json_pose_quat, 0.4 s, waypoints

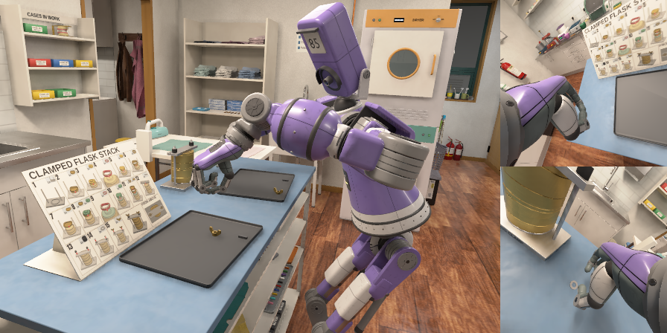R 554 -537 37, 0 0 -100, 97 -23 0, 17, tips 17 24 107, 17 69 107, 6 43 74, -10 40 66. L 468 392 244, 0 0 -100, -98 -21 0, 0, tips 17 -39 106, 19 -51 108, 7 -43 68, -10 -41 61. Base. Camera 386 1146 536, -1 -96 -28, -100 0 4
{"right": {"position": [0.554, -0.537, 0.037], "rotation": [0.001, -0.785, -0.620, 0.001], "gripper": 0.017, "thumb": [0.017, 0.024, 0.107], "index": [0.017, 0.069, 0.107], "middle": [0.006, 0.043, 0.074], "ring": [-0.010, 0.040, 0.066]}, "left": {"position": [0.468, 0.392, 0.244], "rotation": [0.000, -0.777, 0.629, 0.001], "gripper": 0.000, "thumb": [0.017, -0.039, 0.106], "index": [0.019, -0.051, 0.108], "middle": [0.007, -0.043, 0.068], "ring": [-0.010, -0.041, 0.061]}, "base": [0.000, 0.000, 0.000]}

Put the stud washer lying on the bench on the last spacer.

{"right": {"position": [0.555, -0.536, -0.005], "rotation": [0.000, -0.788, -0.616, 0.001], "thumb": [0.017, 0.024, 0.106], "middle": [0.006, 0.043, 0.073], "ring": [-0.010, 0.041, 0.066]}, "left": {"position": [0.467, 0.392, 0.244], "thumb": [0.018, -0.041, 0.105], "index": [0.020, -0.049, 0.106], "middle": [0.007, -0.043, 0.069]}}
